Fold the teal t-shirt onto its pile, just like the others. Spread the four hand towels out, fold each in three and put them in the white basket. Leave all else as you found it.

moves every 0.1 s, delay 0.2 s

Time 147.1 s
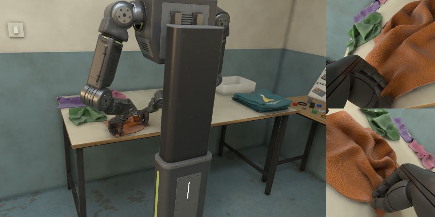C521 R481658604499600500420499559004t513530605i518544606m503550604r490541602l477541592e565577582 L447658571499600500571501430010t513480604i518456605m503458605r490461603l476459592e439581491

Li500503499
Rt502522491 Lt500492500i500499500
Ri501487495 Lt501484498i500503499m501503499
Rm501495499 Lt502477494i499505498m501504498
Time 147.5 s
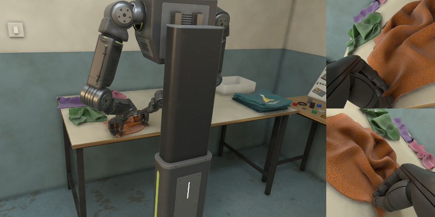C521 R481658604499600500420499559001t511533605i515545606m503549604r490541602l477542592e565577582 L447658571499600500571500430005t513481604i517463604m503463605r490461602l477460592e439581491

Rr500499500 Lt502476492i499508496m501505497
hold
Rt503522491i496488495m500494499r500498500l500499500
hold
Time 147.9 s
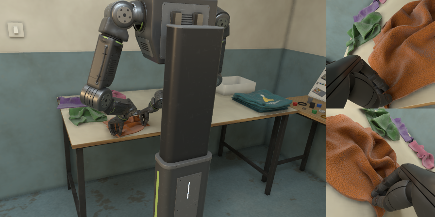C521 R481658604499600500420499560000t512533605i520542606m504549604r490540602l477542592e565577582 L447658571500600500572500430002t512476604i517461604m505462605r490461602l477460592e439581491

hold
Rm500494498l500499500
R502502500 L500501500
R503497500500501500500 L500496500500501500500
R503489500500503500500 L499489500500502500500
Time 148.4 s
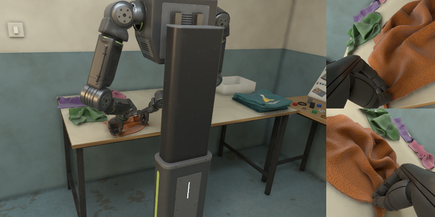C521 R481658604499600500420499559000t511534605i517542606m503549605r490539602l477541592e565577582 L447658571500600500571500430002t512476604i516461604m505462605r490461602l477460592e439581491

R503481500500505500500 L499480500500503500500
R503473500500506500500e512495504 L498473501500505500500
R504470499500507500500t504520491i500490496 L497470501500506500500
R505469499500508500500 L495470502500506500500
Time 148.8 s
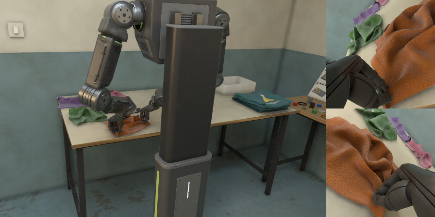C521 R482653604499600500422499563000t511535604i517540605m503549605r490539602l477540592e568577582 L447653572500600500569500428002t512476604i516461604m505461606r490461602l477460592e437580489

R505470499500510500500 L494470504500506500500
R505472499500510500500 L493472505500506500500e481492499
R505476499500509500500 L494476505500505500500e482493500
R504482500500507500500 L495482503500504500500
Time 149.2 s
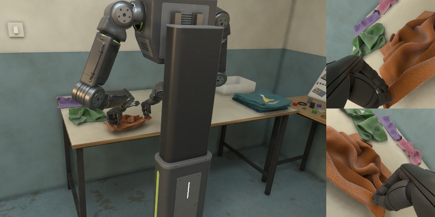C521 R483643604499600500429499570000t510535604i516539604m502549605r490539602l477540592e572576582 L445643573500600500564500423002t513475604i516461604m505461606r490461602l477460592e432578487

R503489500 L497489501
Lt502479493
hold
hold
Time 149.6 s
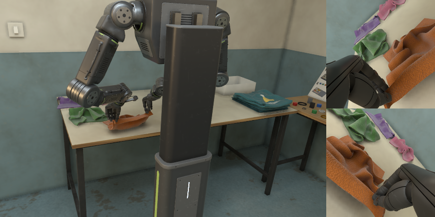C521 R484639604499600500433499575000t510535604i516538604m502549605r490539602l477540592e573576581 L444639574500600500561500421002t513475604i516460604m505461606r490461602l477460592e428577487

R500500499
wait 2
R500494501500501500500 L499494502501501500500
R500485503501503500500 L498485505501502501500
R499472506501505500500 L496472510502503501500
R499462509502507501500e501496507 L495462514502504502500
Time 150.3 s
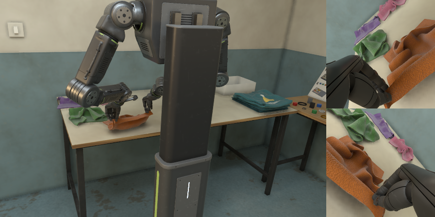C521 R484637605499600500434499575000t510535604i516538604m502549605r490539602l477540592e573576581 L443637574500600500561500421002t513475604i516460605m505461606r490461602l477460592e428576488

R498455512503508502500e501495509 L494455517503504502500
R498453513504508502500e499495510 L494452519503504502500
R497452515504508502500e498495510 L493452520504504502500
R497452515505507503500e496495510 L493452520505504503500
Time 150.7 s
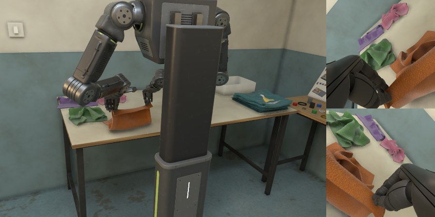C521 R483624608498600503441496580000t510535604i516538604m502549605r490539602l477540592e574574584 L441624580498600503557504418001t513475604i516460605m505461606r490461602l477460592e424575490

R497452516505506503500 L493452521505504503500
R497452517506505503500 L493453522506504503500
R497453518506505503500 L493453523506504504500
R496453518507504504500e490502501 L493453524507504504500e498501519
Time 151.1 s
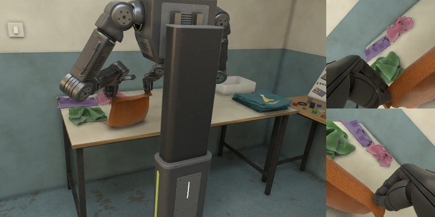C521 R482609614495599509447490584000t509535604i516538604m502549605r490539602l477540592e573573587 L439609587495600508553510416001t513475604i516460605m505461606r490461602l477460592e420573495

R495453519508503505500e482517476 L494453525508504504500e513509516
R496454519509503505500e474526459 L494454525509504505500e525515514
R498456520510504505500e470525459 L493455525510503505500e527515517
R499457522510504504500e471516473 L493456525510503506500e521511521
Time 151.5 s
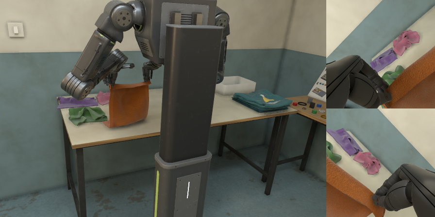C521 R479593620490598517451480585000t509535604i516538604m502549605r490539602l477540592e568576583 L436594595491598517549519415001t513475604i516460605m505461606r490461602l477460592e422575500

R498458524510503505500e472509485 L493457527510502506500e511505526
R496458525510503505500e474505493 L493458529510502506500
R496459526511502506500e478501502 L493459530511502506500
R496459526512502505500e484497510 L494459530511502506500i500511495
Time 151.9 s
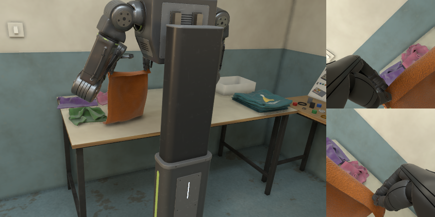C521 R478579628485595527455469584000t509536604i516538604m502550605r490539602l477540592e559580576 L433579605485595527545531416001t513474604i516459605m505461606r490461602l477460592e427578508

R497460527512502505500e488494517 L495459530512502506500
R496460529512502506500e490491520 L495460531512502506500
R496461530513502506500 L495461533513502506500
R496462532513501507500 L495462534513501506500
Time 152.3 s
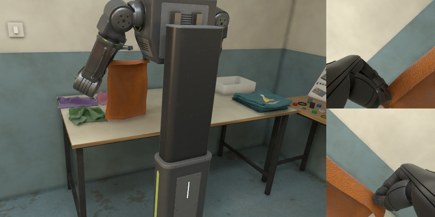C521 R476566638480590539459456580000t509536604i516538604m502550606r490539602l477540592e554579580 L431566615480590539540544420001t513474604i516459605m505461606r490461602l477460592e425576518

R496463533514501507500 L495463535514501506500
R496463535514501507500 L495463536514501506500
R497467532513501506500 L496467533513501506500
R497473526511501505500 L497473527511501505500
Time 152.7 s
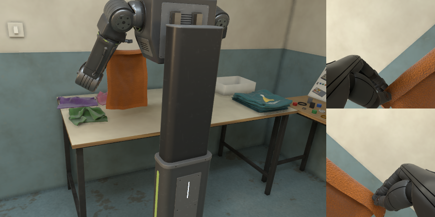C521 R474554649475582552464442573000t509536604i516538604m502550606r490539602l477540592e551575586 L428554627475582552536558427001t513474604i516459605m505460606r490461602l477460592e425573527

R498482518508500503500 L498482518508501504500
R500489509505500502500 L499490509505500502500
hold
hold
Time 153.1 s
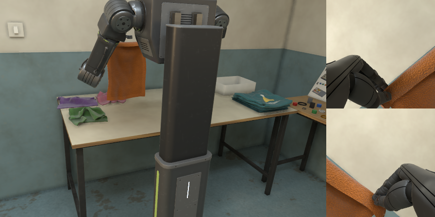C521 R473547657471575560467434567000t509536604i516538604m502550606r490539603l477540592e550573590 L427547635471575560532566432001t513474604i516459605m505460606r490461602l477460592e426570533

hold
hold
hold
hold
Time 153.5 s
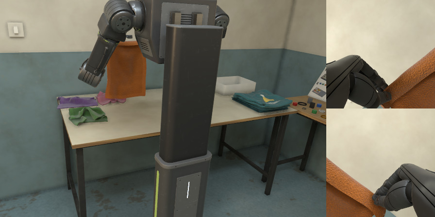C521 R473546657471574560467433567000t509536604i516538604m502550606r490539603l477540592e550573590 L427547635471574560533567433001t513474604i516459605m505460606r490461602l477460592e426570533

hold
B501497500
B503490500
B505482500
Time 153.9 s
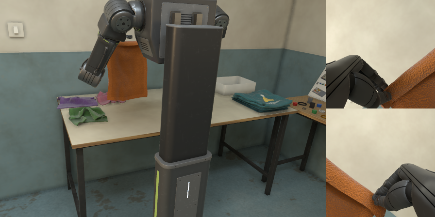C521 R473546657471574560467433567000t509536604i516538604m502550606r490539603l477540592e550573590 L427547636471574560533567433001t513474604i516459605m505460606r490461602l477460592e426570533

B507475500
B509468500
B511461500
B513455499
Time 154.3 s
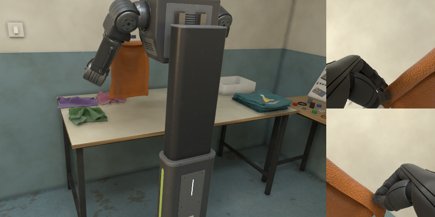C521 R481546664471574561467433567000t509536604i516538604m502550606r490539603l477540592e558573597 L435547642471574560533567433001t513474604i516459605m505460606r490461602l477460592e434570540

R501499499 B515450499
B516445500
B518441500
B519437500
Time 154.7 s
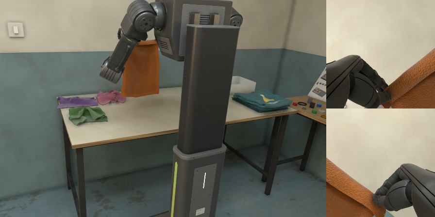C521 R497546679471574561467433567000t509536604i516538604m502550606r490539603l477540592e574573612 L451547657471574560533567433001t513474604i516459605m505460606r490461602l477460592e450570555

B519434499
B519432499
B520431499
B520431500
